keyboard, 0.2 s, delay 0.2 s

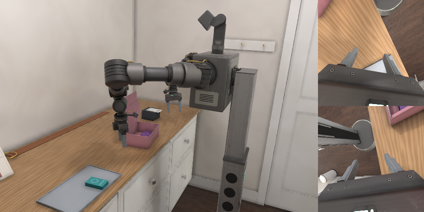R 133 547 1764, 12 93 -34, -88 26 40, 76. L -168 577 1268, 6 100 3, 35 1 -94, 73. Base. Camera 708, 1 28 96, 100 -4 0

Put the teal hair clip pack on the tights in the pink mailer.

L> a24 f4 s36 e7
